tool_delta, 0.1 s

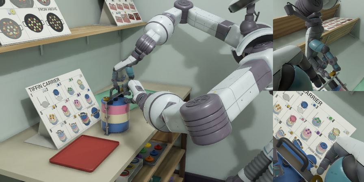R -67 437 1495, 1 100 1, -99 0 16, 19, tips 21 31 153, 23 86 154, 9 55 92. L -48 454 1390, -52 55 65, 19 82 -54, 4, tips 21 -41 153, 24 -75 155, 9 -54 93. Base. Camera 635, 0 29 96, 100 -1 0

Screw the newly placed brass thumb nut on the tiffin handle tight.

R499502500500502459495t500505500i500497500m500500500 L501505505500500500517t501516502i499500500m499500500 B500500500
